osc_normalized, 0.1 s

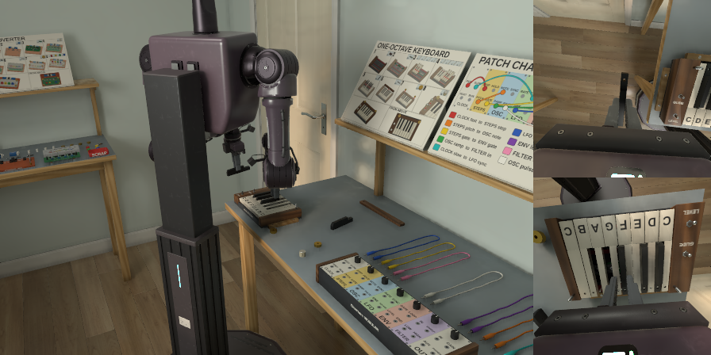R 340 -31 67, 0 0 -100, 52 85 0, 16. L 429 209 106, 11 0 -99, -50 -86 -5, 10. Base. Camera -1081 -955 804, 77 52 -37, 55 -84 -4

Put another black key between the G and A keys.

[-0.003, -0.116, 0.024, -0.001, -0.007, 0.028, 0.45, -0.059, -0.131, -0.003, -0.001, 0.011, -0.001, 1.00, 0.000, 0.000, 0.000]
